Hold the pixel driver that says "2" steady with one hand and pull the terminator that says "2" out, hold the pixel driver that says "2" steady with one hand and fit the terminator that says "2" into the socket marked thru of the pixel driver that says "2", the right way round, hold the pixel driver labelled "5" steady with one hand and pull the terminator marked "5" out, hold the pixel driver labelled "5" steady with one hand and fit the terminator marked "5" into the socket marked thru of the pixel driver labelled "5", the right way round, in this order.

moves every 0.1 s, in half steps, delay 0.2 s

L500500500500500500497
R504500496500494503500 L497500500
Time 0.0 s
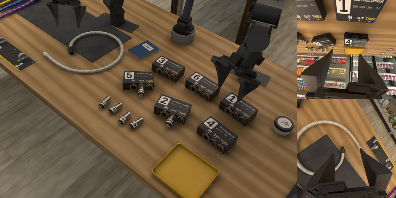C547 R437668499488585448416464460075 L572668413460585466556494418075

R509502489500486506500 L494502500501498501500
R518502478501472510500 L489504500501494504500
R528504468501458516500 L482504498503492506495
R538504459501446521500 L476506498504490507500
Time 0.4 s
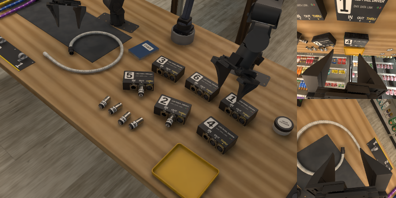C547 R439669498490585448419462455075 L571668413460585466557494418072

R547504451501436524500 L473508498504488507497
R550504445501430527500 L472508499505488509500
R550504445499428528500 L470506498505488509497
R550504445496428528500 L470506498505488509500
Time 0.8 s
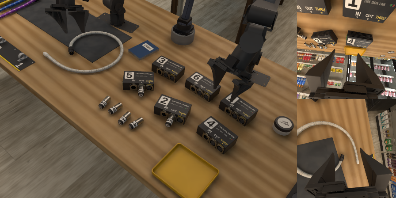C547 R446669490497584446446453430075 L567669413458584466562499422064

R551502446495428527500 L469504499505486509500
R551502446493428528500 L469504499505486509500
R553502445493430528500 L470506498505488509495
R554504444491430528500 L470506498505488509500
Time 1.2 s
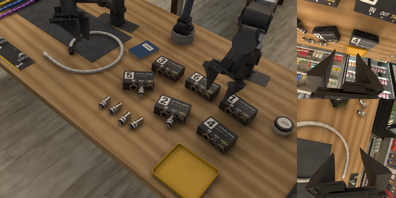C547 R456670478509583445498445416075 L561670413456583465569507428061

R555504445491428528500 L470504498505488509497
R555504448489428527500 L470504500507486510500
R557502447488428525500 L470506500507488510497
R558504445486428526500 L469506499507488510500
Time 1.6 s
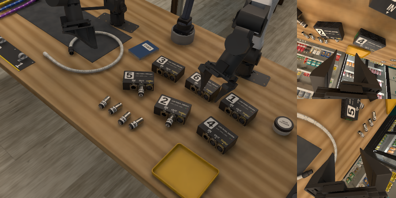C547 R465671469518582446540444427075 L556671413454581465573513433053

R558504445485430525500 L472508499505488509500
R560506447485430525500 L470508500505488509500
R562508447484428524500 L470508500507488510495
R565508447481428523500 L469508499507488510500
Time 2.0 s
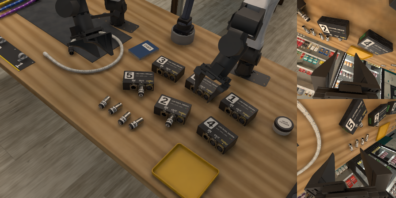C547 R476671458528581449576449460075 L550672413451580464577520440050

R565508447480428522500 L470510500507488510497
R565508447480430522500 L470512500507488510500
R567510448480430522500 L473512501507490510500
R570512448478430521500 L473512501507490507500
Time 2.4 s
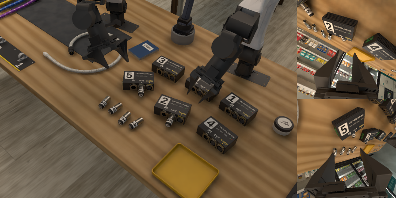C547 R488672448538580455591459505075 L544674413449578464580528446042

R571514450477428519500 L473514501507490507500
R572516448475428518500 L473516501508490509500
R574518450474428516500 L475518499507490510500
R569518454475434515500 L476516501505492509500
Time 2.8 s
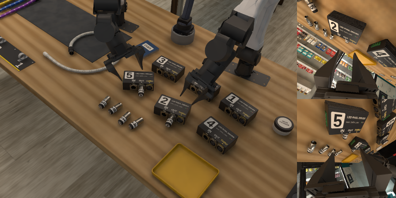C547 R501675438547580462583476551075 L539676413447577465581534453042

R562518461477442513500 L480514502505492506500
R552516470481454509500 L484512501504494504500
R540512479486464505500 L489510500504496504500
R527508485490476504500 L492508500
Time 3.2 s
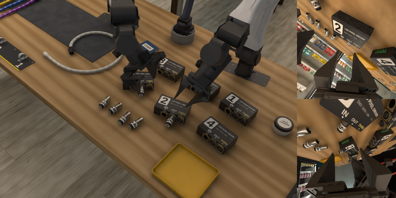C547 R513678430553579470556494582075 L535679413445576465582540459042

R517504492494486503500 L494504500501498501500
hold
R503502500500496500500
hold
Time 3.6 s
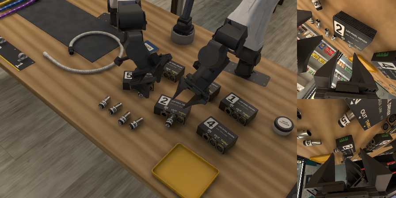C547 R518679427555579473544500590075 L534680413444575465582542461042

hold
R501502499 L497502497500500500486
R509504495499498501500 L495506489504502496500
R516510491496496501500 L489512480507504490500
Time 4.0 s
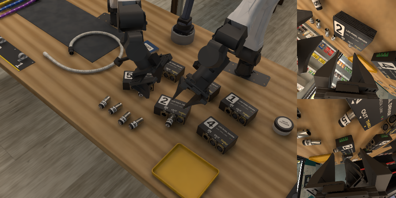C547 R518679427556579473543500590075 L534680413444575465582542461042

R522518488494494503500 L482522473512508483500
R522528485493494501500 L483536470516510479500
R520536486493494501500 L482548475518512478500
R517540489493494501500 L482554484518512478500
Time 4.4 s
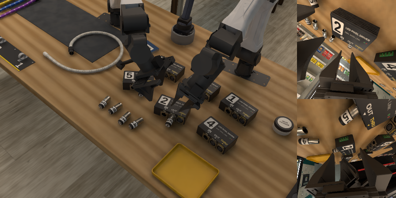C547 R521681426556579473541503591075 L532683409449581471583538460028

R512536492494494503500 L485550492512508483500
R509530495 L489542497507504490500
R506522497 L493530501
R504516499 L494520500
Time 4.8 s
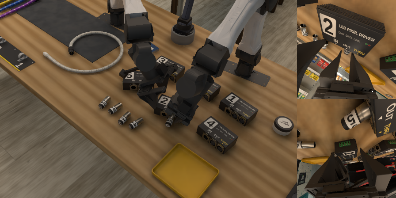C547 R524688424556578472537507593075 L529692406458589482585532458028

hold
hold
hold
R501504499500500500460 L499502499500500500472
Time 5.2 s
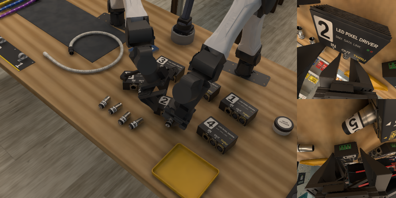C547 R524690423556578472537507593075 L528696406459589483585531458028

R501504499500500500460
R499502499500500500460
R500502500500500500490
R503502500500500500490
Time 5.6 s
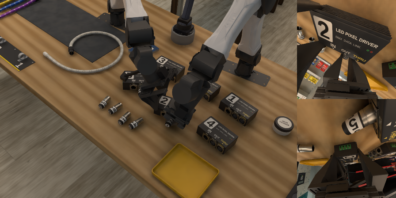C547 R524690423556578472537507593065 L528696406459590483585531458017

R500504500500500500490
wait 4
R492528524514502506500 L491494484493498504500
R483552549526502514500 L484488468487498507500
R481564570536500515500 L472478444476496512500
R482570586545500516500 L459466424467494517500
R486570593546498514500 L451458406461492523500
R487570597549498514500 L445452395455492525500
R486566593546498514500 L445452398
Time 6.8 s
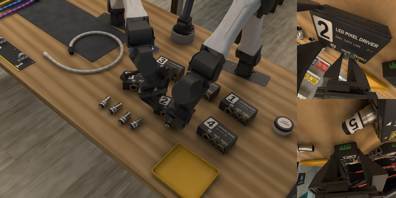C547 R525692425556579474537505593065 L528696405459590482586530458017

R483566590 L453458418465494522500
R482564586542500515500 L483488470490498507500
R480562581 L499504493501500499500
R480564581 L501506499
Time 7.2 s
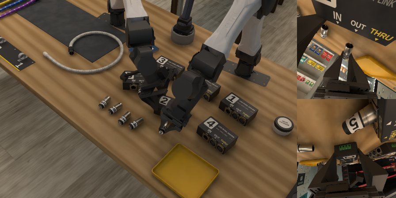C547 R525692425555580475536504593065 L521690393452581467584532456017

R482560580541500514500
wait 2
R478558567533502515500 L510498507504500499500
R473554553528504515500 L522498518510500496500
R472550543524506516500 L536500529516502493500
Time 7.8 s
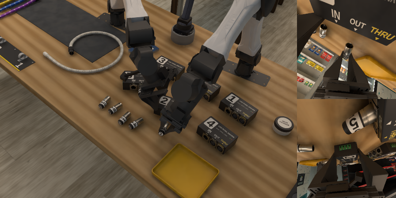C547 R525692425555580475536504593065 L522691393452582468584532456017

R471548536521508516500 L543506531519502491500
R472548535 L539514527519502491500
L528522518516502493500
L515520508510502496500
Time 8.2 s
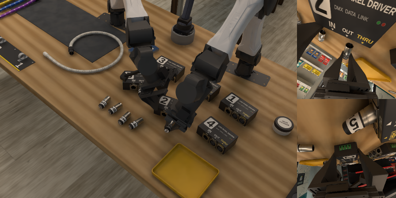C547 R524692424555579473537506593065 L527692398456586476585532458017

L508516503506502497500
L503510500
hold
hold
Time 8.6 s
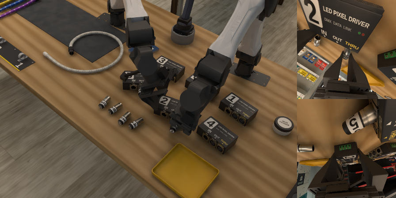C547 R524692424555579474537506593065 L531695400459589483586532460017

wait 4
L503498500501500501500
L507498499
L508498500501500499500
L506498503
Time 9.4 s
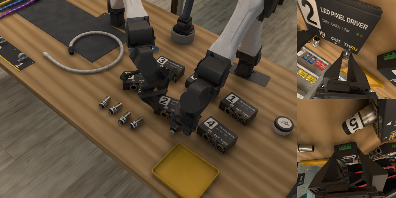C547 R524692424555579474537506593065 L532696400459590484586532460017

L504498504
L507498504
L508500512504500499500
L511502520507500496500
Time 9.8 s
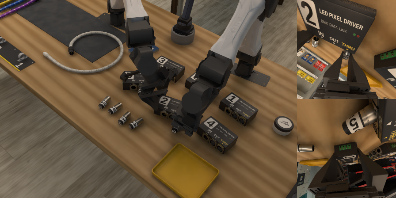C547 R524692424555579474537506593065 L533696400460590484586532460017

L509502522
hold
L512504519
hold
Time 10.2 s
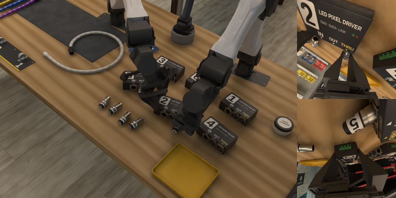C547 R524692424555579474536506593065 L533695401459590483586532460017

L508504517
L500500506506500497500
L493500496501500499500
L495500494500500500500
L503502500
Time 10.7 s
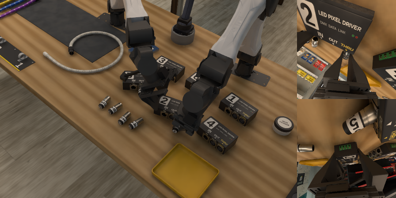C547 R524692424555579474536506593065 L533696401460590484586532461017

L506500503
L507500507
L508502514504502499500
L511504520509502497500
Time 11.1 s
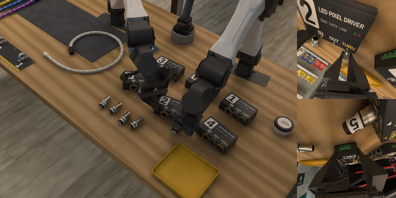C547 R524692424555579474536506593065 L533696400460590483586531461017

L509502519
hold
hold
R460548519514512520500 L521508540517502492500
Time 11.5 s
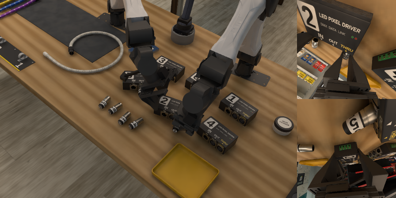C547 R524692424555579474536506593065 L534696402460590485586532461017

R446544498506516524500 L536512570529504487500
R437540480499522528500 L553516601542504480500
R428532461491526531500 L567516624552504473500
R421528448485528533500 L578514644563506468500
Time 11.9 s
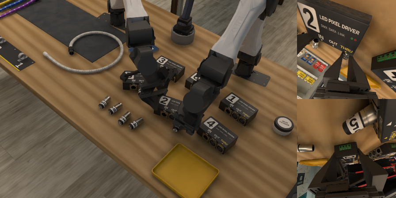C547 R523691423554579473537507593065 L534696403460591487586532461017

R416524439481532535500 L586514658570506464500
R414522435479532536500 L587512660570506464500
R413522434 L588508661
R414522435476532536500 L588510661
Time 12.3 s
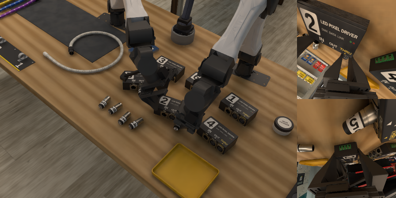C547 R522691423554579472538507592065 L535697406460591489586533461017

R418522437478532535500 L586510655568506464500
R429530454486528532500 L572510627558506468500
R441536473495522530500 L556510595545504475500
R448540486501520527500 L544510576536504480500
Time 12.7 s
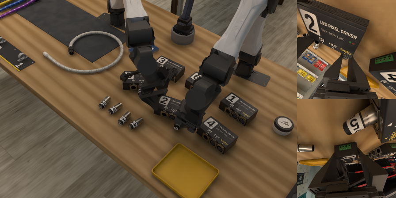C547 R522691423554579471538508592065 L535697406459590487586533461017

R452542496505518526500 L538510563530504483500
R457546504509514524500 L528508548523504487500
R466546516512512522500 L519504529513502491500
R479542528517508515500 L504496499499500499500
R495534535518504508500 L492490474489498502500
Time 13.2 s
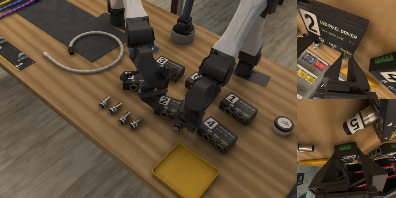C547 R523691423555579473537506593065 L535696404459590486586532461017

R498518521510502505500 L495494483493500501500
R497502503501502501500 L497496497497502500500
R496502501500502500500 L500498500499500501500
R496504501
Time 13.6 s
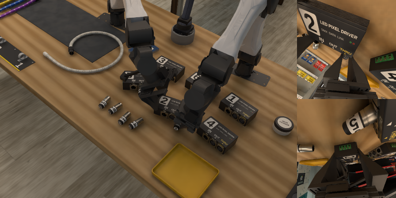C547 R524691424556578473537506593065 L535696403460590484586532461017

L499500499500500500500
R500504503
hold
R499504501501502501510 L499498499499500501510
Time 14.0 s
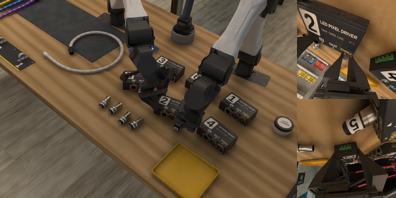C547 R524690423556578472537507593065 L534696403459590484586532461017

hold
hold
R500504503
L501498499
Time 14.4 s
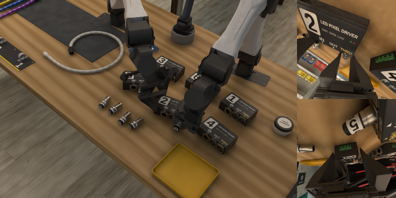C547 R524690423556578472537507593075 L534696403459590484586532460027

R497496503 L503490497
R494484503 L506478497
R490466507500498500500 L508456500499498499500
R484452512500496500500 L505438509497494500500
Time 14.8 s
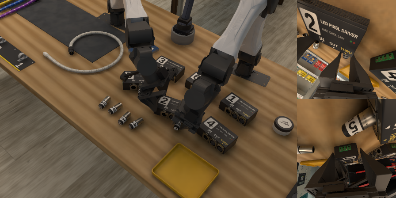C547 R524690424555578472538507592075 L535695403459590484586532461027

R470442523500490500500 L489432532490486501500
R454442535499484499500 L471436560487478501500
R439454549500480497500 L454452582484474501500
R432468556500478497500 L443470589483472502500
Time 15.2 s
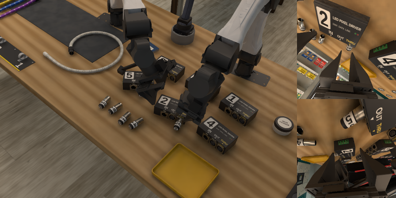C547 R521683426556578473535507593075 L535685405460589479588531463027

R429480561500476497500 L438484594483472502500
R429488561497476497500 L438492594483472502500
R430496563497476497500 L438498594483472502500
R433500563499478499500 L438504594483472502500
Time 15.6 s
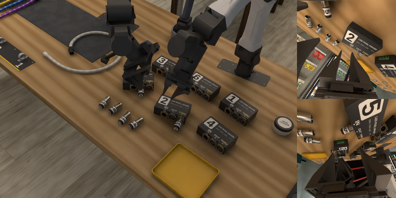C547 R507676437561577482520507598075 L523678423464585462593529477027

R439504558500480497500 L445508585484474501500
R446508551500482497500 L451510573487478501500
R462510538500486497500 L463510554490484501500
R475510526499490499500 L473510539493488501500
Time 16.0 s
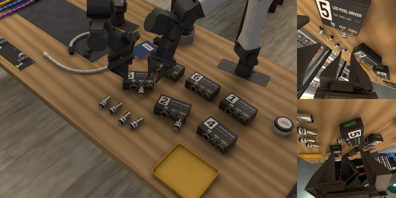C547 R496676447564577490508507599075 L513679438470581449595528489027

R485508514 L487508521
R494506505 L495506510497496500500
hold
L500502500
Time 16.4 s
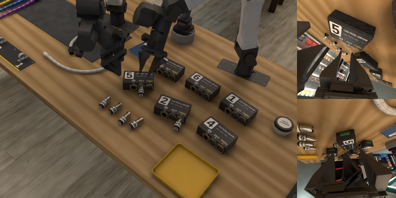C547 R490678452565576494501508600075 L507680446474578443596529496027

R500498500
hold
hold
R506512500500498497500 L499508484509502497500
R511526500499496493500 L500520470519504494500
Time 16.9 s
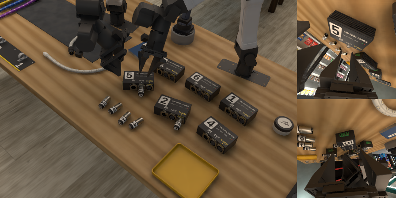C547 R490678453565576494501507600075 L507681447474577442596529496027

R516542499499496490500 L495538463530508491500
R521550499500496489500 L493554466534510490500
R518548499500496492500 L492558474529510492500
R516540499500498494500 L493552484519506494500
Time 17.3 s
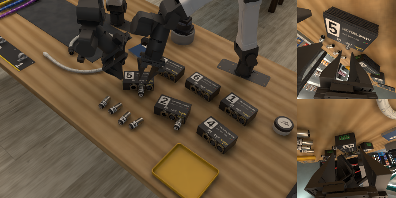C547 R492684453568573495499508600075 L507686442476585454597525496027

R511530500 L493538493
R508522500 L495526494504502499500
hold
hold
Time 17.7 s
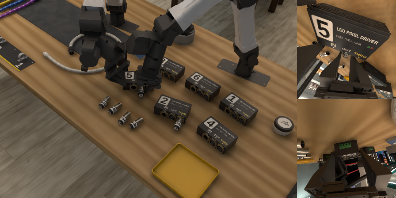C547 R494691453570571496498508600075 L506695439478591465598522496027

L499502501
R501502501501500499460 L499502501500500500472
R501502501501500499460
R501500499500500500460
